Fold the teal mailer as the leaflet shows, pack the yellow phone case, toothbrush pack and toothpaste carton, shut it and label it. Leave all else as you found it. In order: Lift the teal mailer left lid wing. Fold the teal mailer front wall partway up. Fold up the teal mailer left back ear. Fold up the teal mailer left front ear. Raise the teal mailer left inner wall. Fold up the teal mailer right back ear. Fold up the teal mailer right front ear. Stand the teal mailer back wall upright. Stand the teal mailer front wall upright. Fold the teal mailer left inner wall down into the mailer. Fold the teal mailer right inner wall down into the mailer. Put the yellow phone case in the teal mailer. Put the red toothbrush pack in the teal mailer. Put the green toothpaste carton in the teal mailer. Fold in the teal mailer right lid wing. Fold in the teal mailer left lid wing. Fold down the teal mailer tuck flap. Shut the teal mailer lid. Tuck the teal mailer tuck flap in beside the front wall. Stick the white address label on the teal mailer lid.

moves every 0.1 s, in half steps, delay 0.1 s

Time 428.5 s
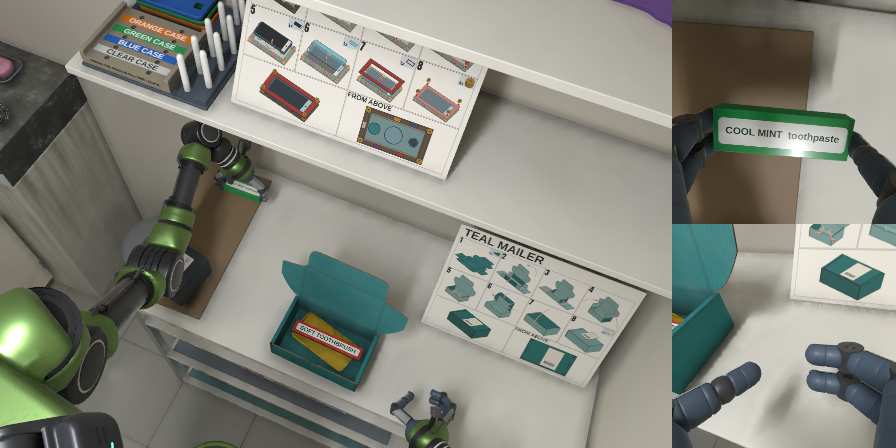C560 R560831330505547588600500494033t500474629i512524630m488525630e497812244 L452826458508599507592496462104t500560645i512438646m488438646e414790376

L528422362504494485500
L527426360507494481500
L527430358509492478500
L527434354511494478500
L530440352511494480500
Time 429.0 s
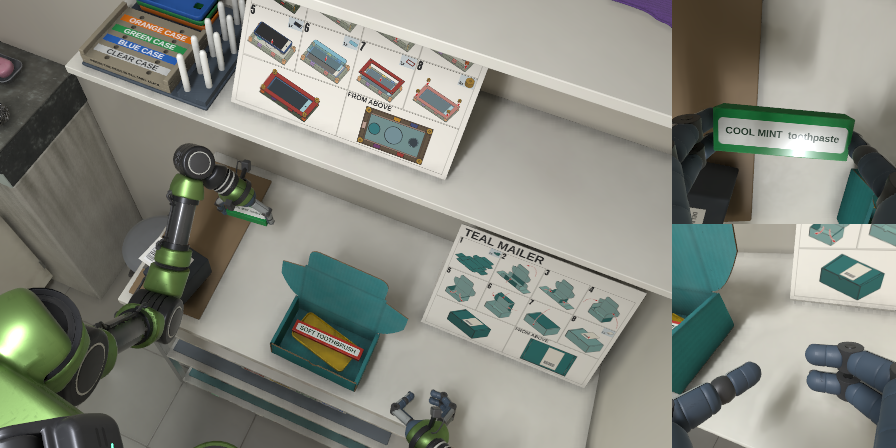C560 R560831330505547588600500494033t500474629i512524630m488525630e497812244 L458811429519598512593486466104t500560645i512438646m488438646e412805355

L536452351510496484500
L544464352508498489500
L553482354505500495500
L564500359504502499500
L575518365501504506500
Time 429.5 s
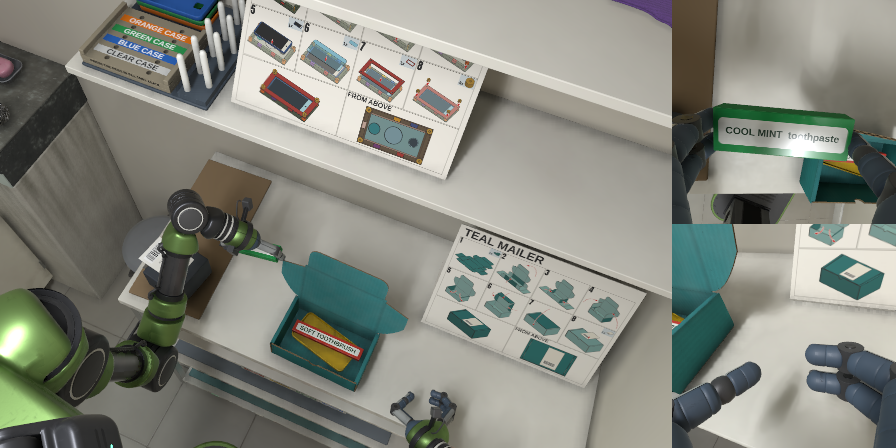C560 R560831330505547588600500494033t500474629i512524630m488525630e497812244 L468803398526595519592481467104t500560645i512438646m488438646e410812334

L584534374500506510500
L590546383498508514500
L593558391496510517500
L596564397495510519500
L595568403495510519500
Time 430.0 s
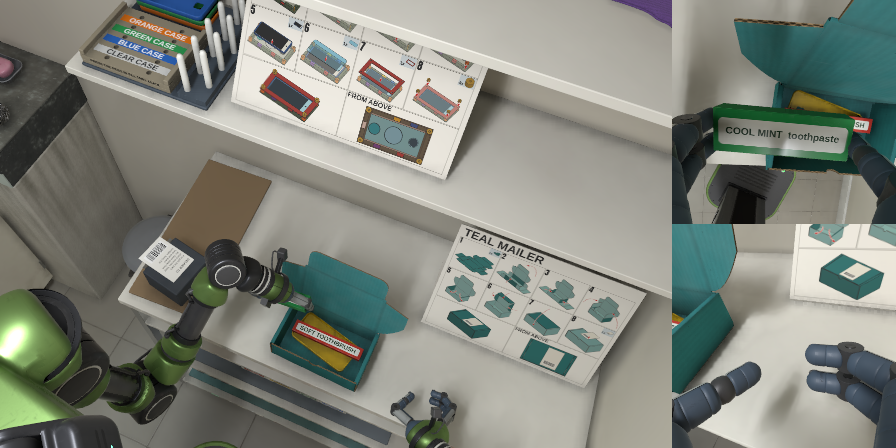C560 R560831330505547588600500494033t500474629i512524630m488525630e497812244 L486811373518597518592490462104t500560645i512438646m488438646e412814324

L586566412496508517500
L570556427496508515500
L549540448
L526520470
hold
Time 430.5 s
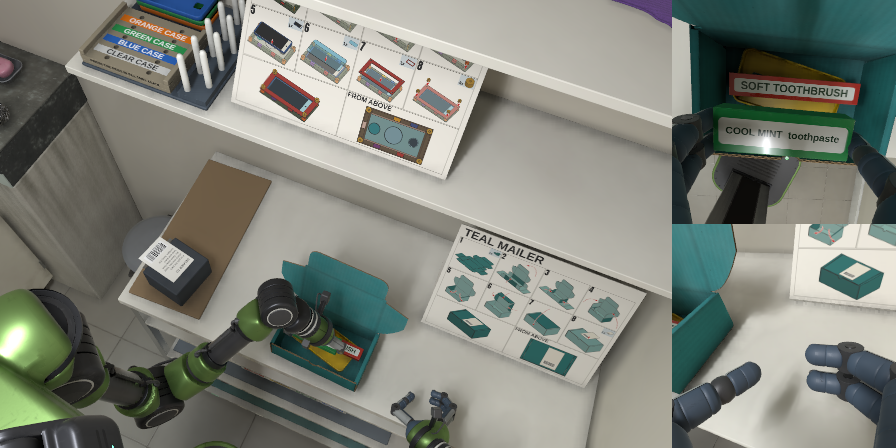C560 R561831330505547588600500494033t500474629i512524630m488525630e497812244 L502824357507599515591500458104t500560645i512438646m488438646e416813322

L499502496500500500500
hold
hold
L498524500
L498550500
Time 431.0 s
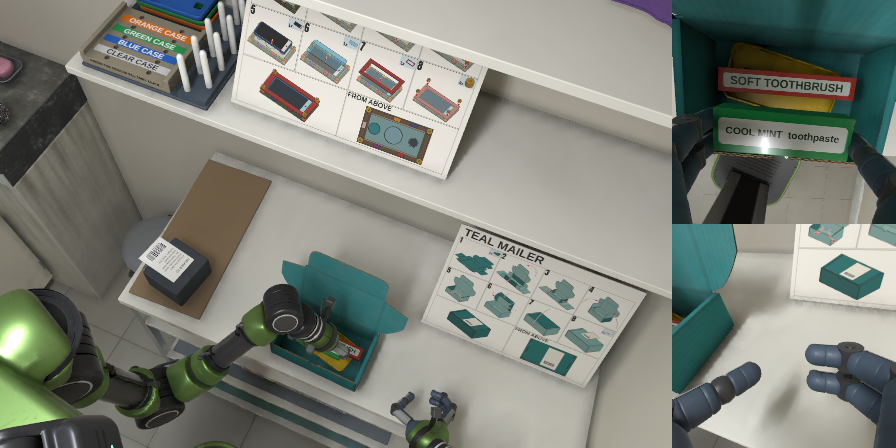C560 R560831330505547588600500494033t500474629i512524630m488525630e497812244 L503825356507599514590500457104t500560645i512438646m488438646e416813322

L498572500
L500576500
L498566500
L498550500
L498536500i500511502m500509502
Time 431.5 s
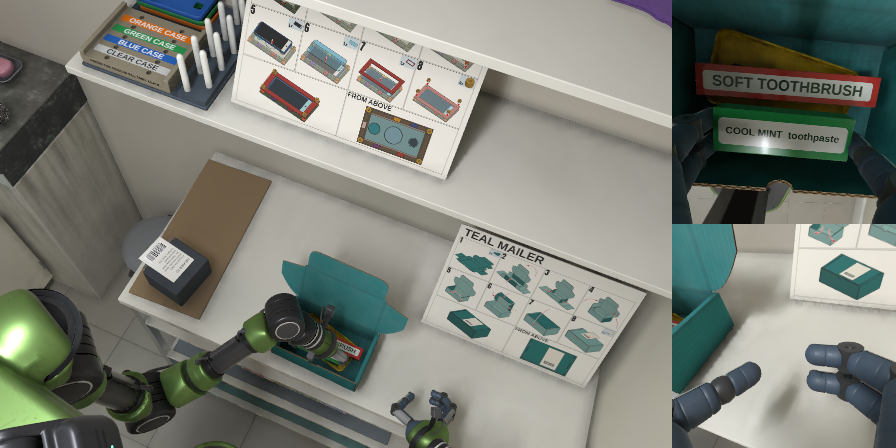C560 R560831330505547588600500494033t500474629i512524630m488525630e497812244 L503839356506599514591500458104t500560645i512438646m488438646e411814319

L498526500
hold
hold
hold
hold
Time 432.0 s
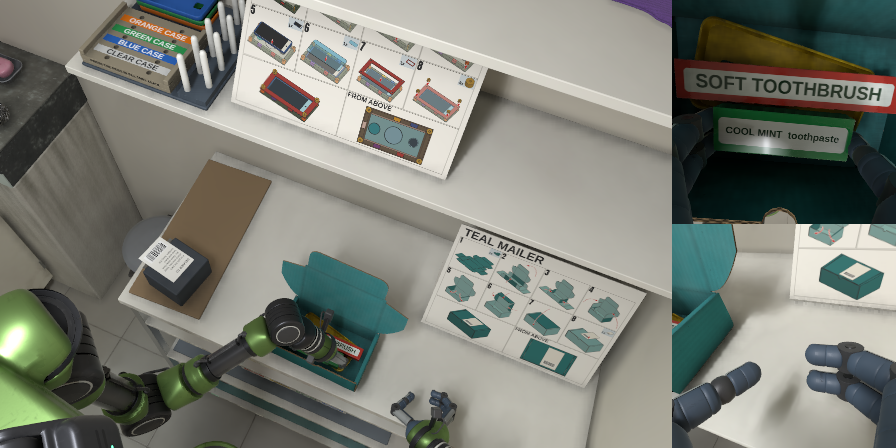C560 R560831330505547588600500494033t500474629i512524630m488525630e497812244 L503843356507599514591500458104t500559645i512438647m488438647e410815319

hold
hold
hold
L498500500
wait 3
Lt500492501i500508501m500507501
Lt500497500i500503500m500502500
L498496498t500501500i500499500m500499500
Lt500502500i500498500m500498500
Lt500503500i500497500m500497500
L498498500t500504500i500496500m500496500
Lt500508500i500494500m500494500
Li500497500m500497500
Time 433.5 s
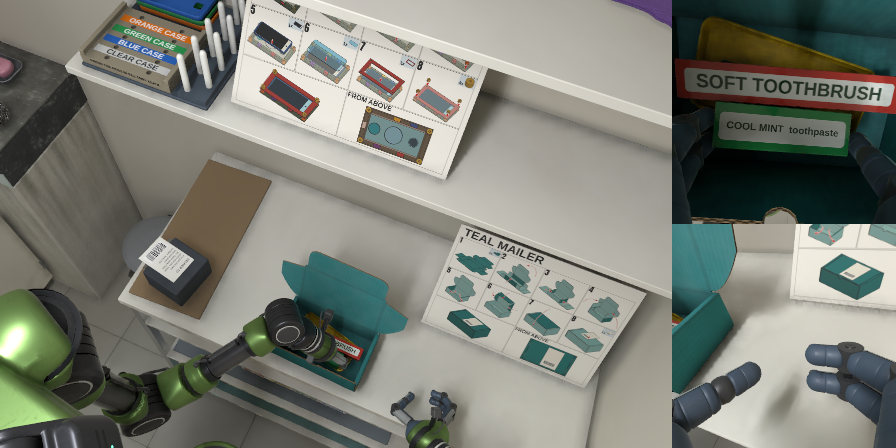C560 R560831330505547588600500494033t500474629i512524630m488525630e497812244 L503843356507599514591500458114t500565645i512433646m488433646e410815319

Lt500504500
hold
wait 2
L498496498
L498484498
L498468498
